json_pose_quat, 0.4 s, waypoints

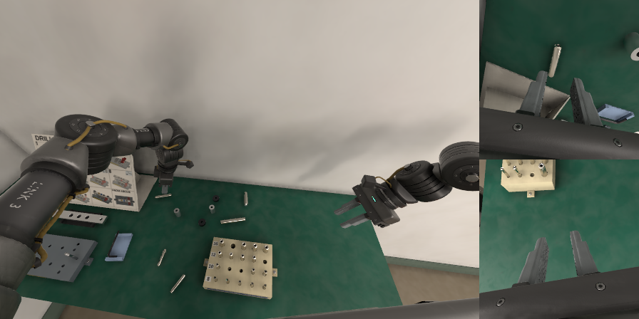R 350 -330 210, 0 57 -82, 100 0 0, 30. L 599 272 81, -5 34 -94, -99 -11 1, 32. Base. Camera 130 -7 726, 68 -5 -73, -8 -100 0
{"right": {"position": [0.350, -0.330, 0.210], "rotation": [0.214, -0.674, -0.674, -0.213], "gripper": 0.030}, "left": {"position": [0.599, 0.272, 0.081], "rotation": [0.112, -0.734, 0.656, 0.132], "gripper": 0.032}, "base": [0.000, 0.000, 0.000]}

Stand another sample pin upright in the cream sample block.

{"left": {"position": [0.606, 0.279, 0.080], "rotation": [0.115, -0.733, 0.657, 0.131]}}
